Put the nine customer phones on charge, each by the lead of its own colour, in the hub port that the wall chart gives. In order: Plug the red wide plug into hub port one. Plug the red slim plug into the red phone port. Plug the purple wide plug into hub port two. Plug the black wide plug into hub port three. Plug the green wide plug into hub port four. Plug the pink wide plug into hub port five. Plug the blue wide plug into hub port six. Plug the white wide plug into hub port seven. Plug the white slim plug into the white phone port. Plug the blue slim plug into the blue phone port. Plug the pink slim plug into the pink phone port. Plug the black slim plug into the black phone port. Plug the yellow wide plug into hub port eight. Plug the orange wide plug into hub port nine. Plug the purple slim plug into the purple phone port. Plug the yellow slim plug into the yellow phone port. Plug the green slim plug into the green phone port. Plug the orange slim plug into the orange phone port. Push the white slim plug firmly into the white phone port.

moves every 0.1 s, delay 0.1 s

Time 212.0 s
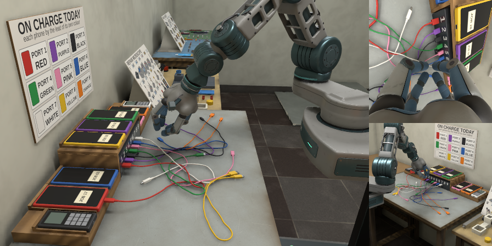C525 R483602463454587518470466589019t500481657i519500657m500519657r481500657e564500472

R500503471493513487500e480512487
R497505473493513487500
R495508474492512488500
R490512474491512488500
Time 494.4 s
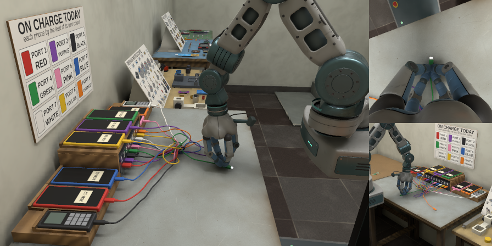C525 R529625454515599495409512461001t500490657i510500658m500510658r490500659e552498441

R501502500
hold
hold
R500500500
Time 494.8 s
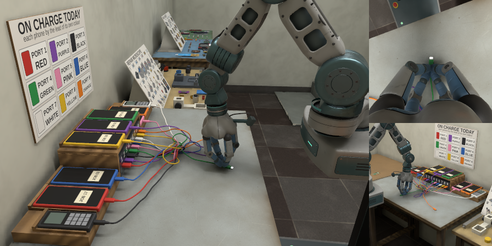C525 R529625454515599495409512460001t500490657i510500658m500510658r490500659e552498441

hold
hold
hold
hold
R500502500t500506497i490500494m500489494r511500494
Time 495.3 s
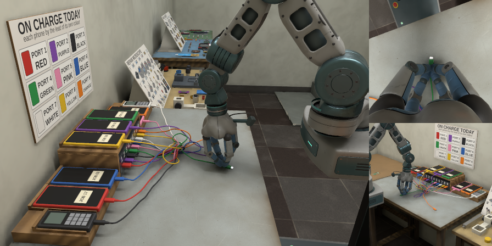C525 R529625454515599495409512460001t500490657i510500658m500510658r490500659e552498441

R501503500t500500499i499500497m500499497r501500497
Rt500494500i506500499m500505499r494500499
Ri506500500m500506499r494500499
Ri506500501
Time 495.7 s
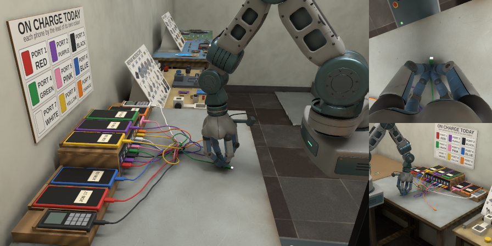C525 R529625454515599495409512460005t500488657i511500657m500512658r488500658e551499441

Ri505500501
Rm500501500
Ri504500501
R500501500
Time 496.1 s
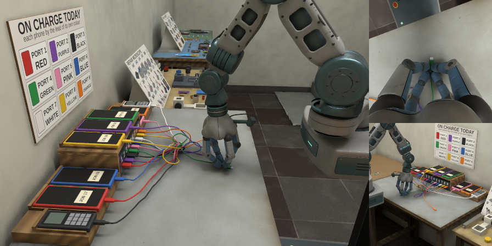C525 R529626454515599495409512460014t500484657i515500657m500516657r484500658e551499441

hold
R500502500i502500502
hold
hold
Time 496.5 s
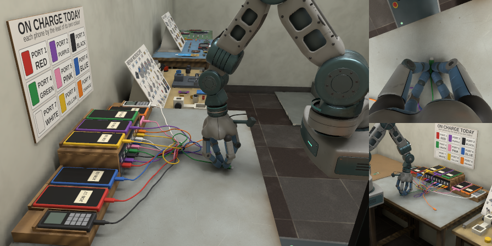C525 R529626454515599495409512460014t500484657i516500657m500516657r484500658e551499441

hold
hold
hold
hold
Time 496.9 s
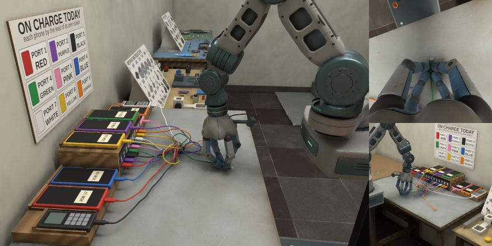C525 R529626454515599495409512460014t500484657i516500657m500516657r484500658e551499441

hold
hold
hold
hold
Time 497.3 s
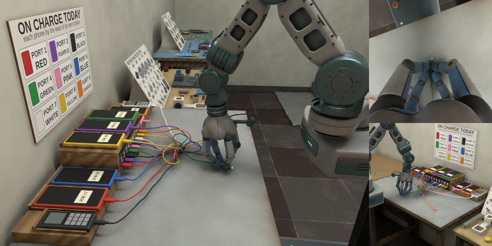C525 R529626454515599495409512460014t500484657i516500657m500516657r484500658e551499441

R500501500505500501500
R501500499509500501500t500505500i496500501m500495500r505500500
R501500498508500501500i495500500
R500501500t500505500i494500500m500495500r505500500
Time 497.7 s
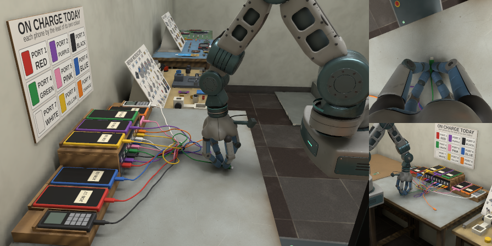C525 R529625454514599501409513461012t500484658i516500658m500516657r484500658e552498438

R499501502501500501500t500505500i494500500m500495500r506500500
Rt500501500m500495500r506500500
Rt500500499i493500499m500494499r507500499
Rt500504498i496500498m500496498r505500497
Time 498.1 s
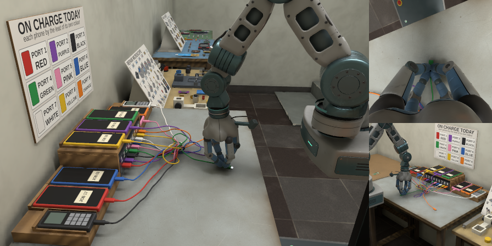C525 R529625453514599503409514462005t500488659i512500659m500512658r488500659e553498437

Rt500508497i491500495m500491495r510500494
Rt500511495i487500492m500487492r514500491
Rt500511495i485500492m500486492r515500492
Ri486500492r515500492
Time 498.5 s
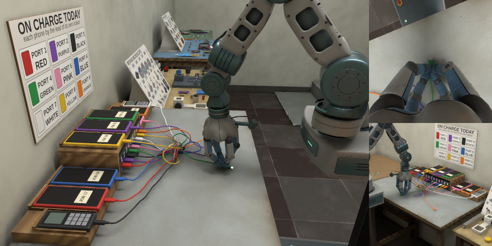C525 R529625453514599503409514462002t500490658i510500658m500511658r490500658e553498437

hold
hold
R500501501498501504500
R501500501496501507500
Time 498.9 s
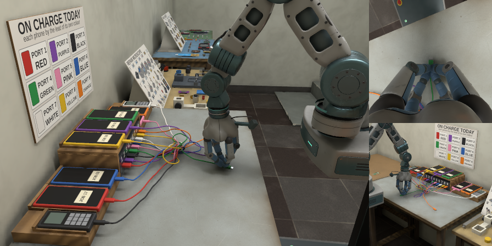C525 R529625453513599503409513462001t500490658i510500658m500510658r490500658e553498437

R500500499497500506500
R498500497499500504500
hold
hold
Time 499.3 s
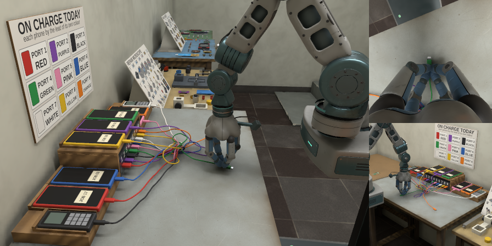C525 R529625453506600500408505462001t500490658i510500658m500510658r490500658e556496438

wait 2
R500501500
hold
Rt500507496i490500495m500490495r511500494
Rt500507497i491500496m500491496r510500495
hold
Rm500491495
R500502500i490500494
R500502500501500498500t500504497i493500496m500494496r507500496
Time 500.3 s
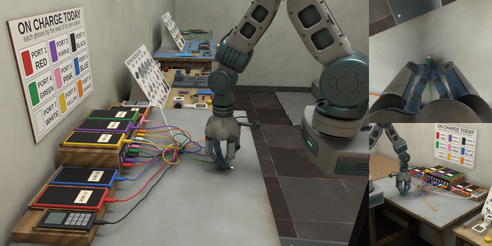C525 R529625453505600500408505462002t500490658i511500658m500511658r490500659e556496438

R499502500502500495500t500498499i500500498m500500498r500500498
R499503500503501494500t500495499i505500499m500505499r495500499
R499502500503500494500t500495500r495500499
Rt500495500
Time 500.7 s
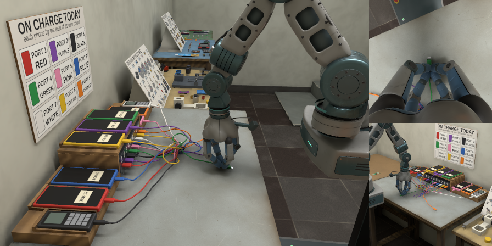C525 R528626453512599503408512463007t500487657i513500657m500513657r487500658e553498437

R499501500
Rt500497500
R500500500t500498501
hold
hold
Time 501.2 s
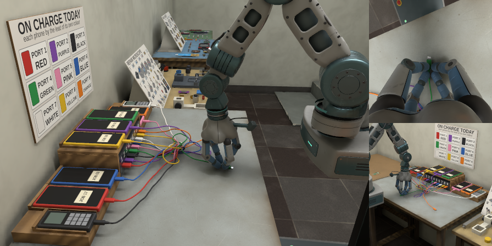C525 R528626453514599504408515463014t500483657i515500657m500516657r484500657e552498436

R500501499504500500500
R500501499508500501500
R500500498510500502500
R500501498510500502500t500500501
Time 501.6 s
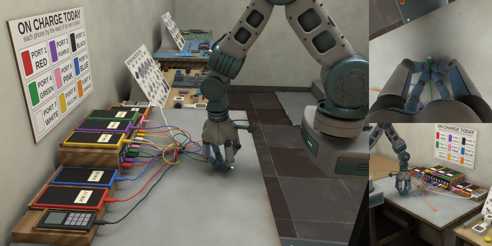C525 R528626453513598511408516464014t500483658i516500657m500516657r484500657e552499434

R501501498506500501500t500501500
hold
R500501500
R500501500500500500500t500501500
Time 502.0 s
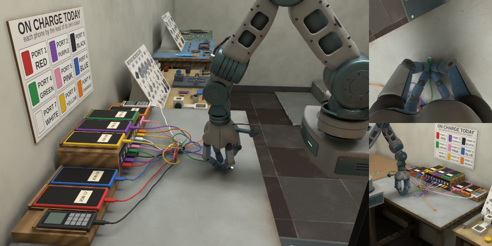C525 R529626452512598518408518465013t500483658i516500657m500516657r484500657e553499429

hold
R500501500502500500500
R500501500503500501500
hold
hold
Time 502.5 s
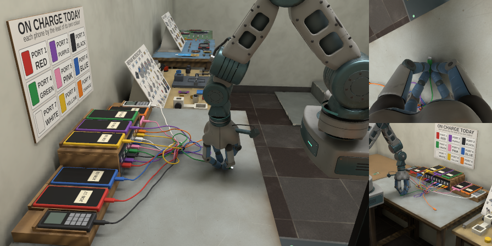C525 R528626452512597521408519466013t500484658i516500657m500516657r484500657e553499428

R501501501
hold
hold
Rt500499500
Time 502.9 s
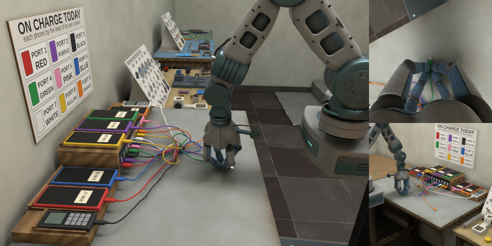C525 R529626453511597521408518466012t500485657i516500657m500516657r484500657e553499428

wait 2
R500501500503500500500
R500501500505500500500
R500501499504500500500t500499500
hold
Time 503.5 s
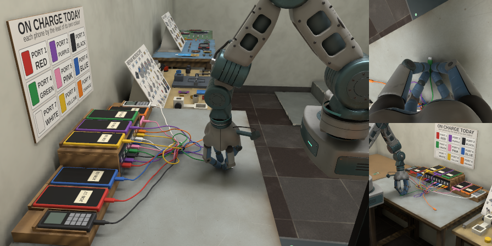C525 R529626453512596526408520467012t500485657i516500657m500516657r484500657e553500426

R500501501
Rt500498501
hold
hold
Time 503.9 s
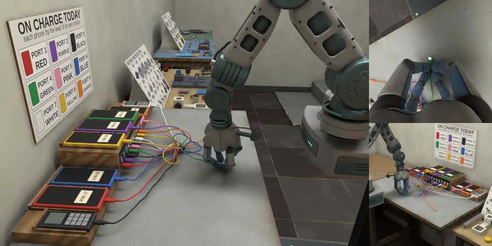C525 R529626453512596526408520467013t500484657i516500657m500516657r484500657e552500425

Rt500499501
hold
hold
hold
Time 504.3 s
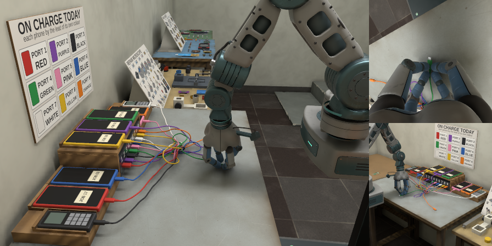C525 R529626453512596526408520467013t500483658i516500657m500516657r484500657e552500425

hold
hold
R500501500501500499500t500501500
R500500499503500498500
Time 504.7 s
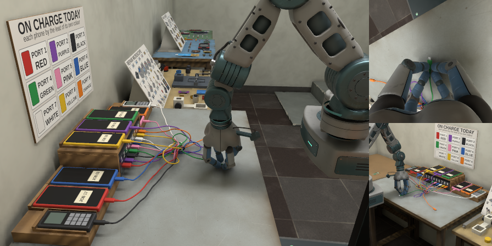C525 R529626453512596526408521467014t500483658i515500657m500516657r484500657e552500425

hold
hold
hold
R500500501495498502500
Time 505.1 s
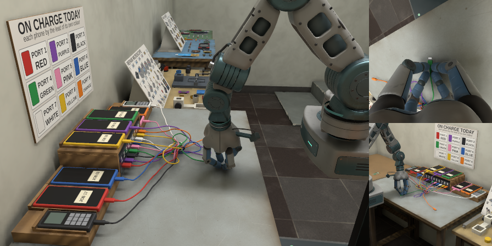C525 R529626453513595529408523467012t500484658i515500657m500516657r484500657e552501424

R501500502491495503500
R501500503489497503500
R500500503488500501500
R499500503488501499500
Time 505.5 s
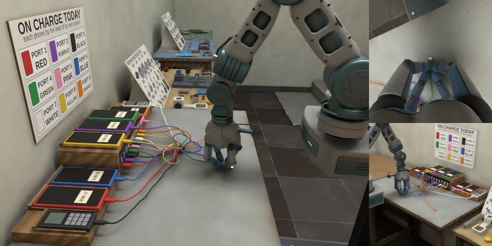C525 R529626453509598517409515462012t500484658i515500657m500516657r484500657e553498429

R499500504488500498500
R500501504488500497500
R500501503488501498500
R500501502492501499500
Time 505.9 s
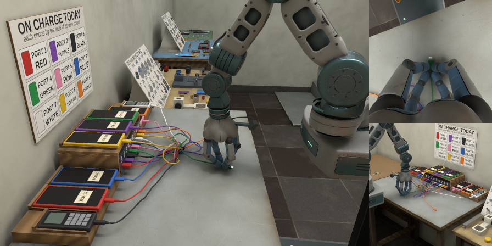C525 R529626454512599500409511460012t500484658i515500657m500516657r484500657e552498438

R500500501
hold
hold
hold
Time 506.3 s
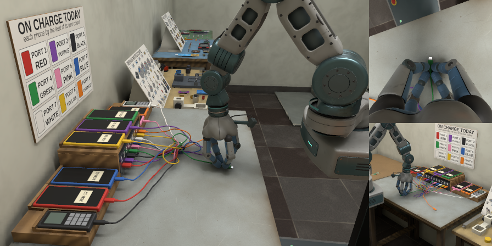C525 R529626454513599495409510460012t500484658i515500657m500516657r484500657e551498442

hold
R500501500t500502499r501500500
R500502500t500506499i496500500m500496500r505500500
Rt500506500
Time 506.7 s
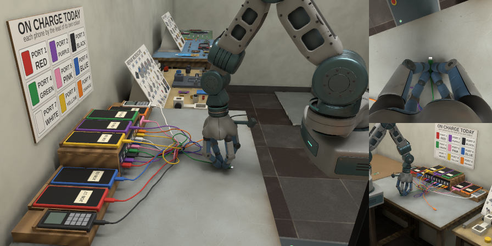C525 R529626454513599495409510460012t500485658i515500657m500516657r485500657e551498442

hold
Rt500500499i500500499m500496501r505500500
R500501500t500500499i500500499m500496500r506500500
Rm500495500
Rm500493499r507500499
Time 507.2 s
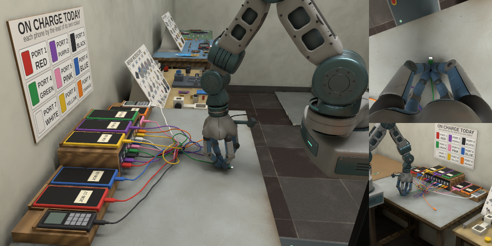C525 R529626454513599495409510460006t500487658i515500657m500512658r489500658e551498442

Rr508500499
Rm500493499
Rm500493499r507500498
R501502498t500511494i485500492m500483490r519500488
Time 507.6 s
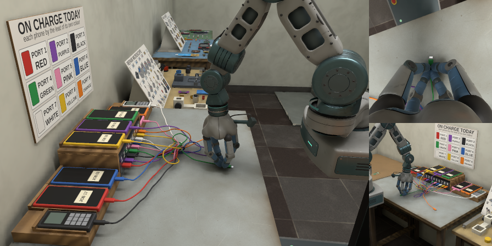C525 R528626455512599495409509460003t500486658i515500657m500508659r492500660e551498442

Rt500520488i471500482m500471478r532500476
R501501499t500526482i463500473m500462467r541500465
Rt500526483r540500467
Rm500463469
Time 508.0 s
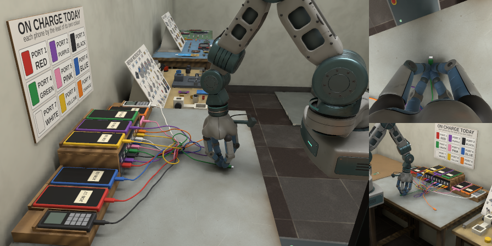C525 R529626454513599495409510460001t500487657i514500657m500507658r493500659e551498442

hold
hold
R500498500
R500496500
R500491500
